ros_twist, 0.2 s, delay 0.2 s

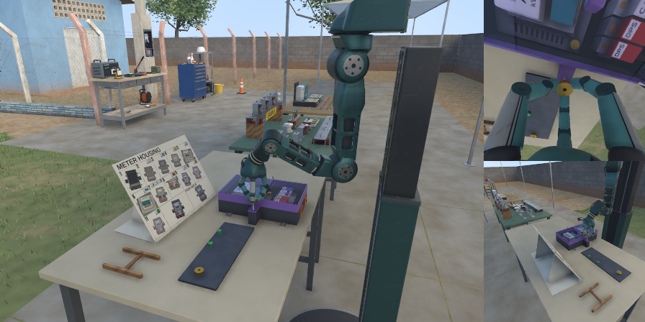R 359 75 104, 0 0 -100, -97 25 0, 20, tips 0 -18 151, 17 10 152, -16 9 151. Base. Camera 7 1110 646, 34 -88 -34, -93 -36 0

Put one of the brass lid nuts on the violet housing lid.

twist: {linear: {x: -0.003, y: 0.000, z: -0.028}, angular: {x: 0.00, y: 0.00, z: 0.00}}
gripper: {position: 0.005}
thumb: {thumb_x: 0.000, thumb_y: 0.000, thumb_z: 0.000}
index: {index_x: 0.000, index_y: 0.000, index_z: 0.000}
middle: {middle_x: 0.000, middle_y: 0.000, middle_z: 0.000}
cmd_vel: {linear: {x: 0.000, y: 0.000}, angular: {z: 0.00}}
